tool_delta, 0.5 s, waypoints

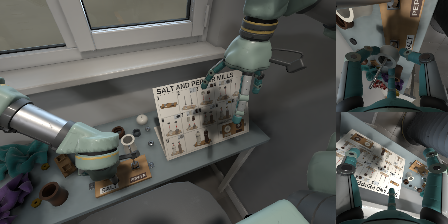R 170 251 316, 0 100 0, -93 0 -36, 142, tips 0 -82 147, 71 41 147, -71 41 147. L -210 488 226, -29 92 25, 70 38 -60, 53, tips 0 28 147, 33 -19 146, -33 -19 147. Base. Head -21 44. Camera 584, 0 70 71, 100 0 0

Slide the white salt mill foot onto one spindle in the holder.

R500500500 L500503507500500500486t500499500i490502498m510501498 B500500500
